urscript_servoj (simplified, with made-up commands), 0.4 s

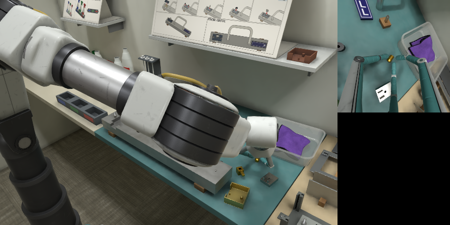R joints 34 76 -71 95 67 -18 82, 576 -492 29, 58 21 -79, 50 -85 14, 21, tips 0 -24 199, 12 7 200, -11 7 200. Torso joints 452. Base. Camera -146 -763 672, 61 59 -52, 66 -75 -8
servoj([0.5914, 1.3224, -1.2329, 1.6523, 1.1780, -0.3154, 1.4397])
rq_move(224)
set_thumb([0.000, -0.024, 0.199])
set_index([0.012, 0.007, 0.200])
set_middle([-0.011, 0.007, 0.200])
set_torso([0.452])
set_base([0.000, 0.000, 0.0000])

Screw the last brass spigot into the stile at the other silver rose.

servoj([0.5882, 1.2965, -1.2411, 1.6150, 1.2055, -0.2991, 1.3966])
rq_move(223)
set_middle([-0.013, 0.007, 0.199])
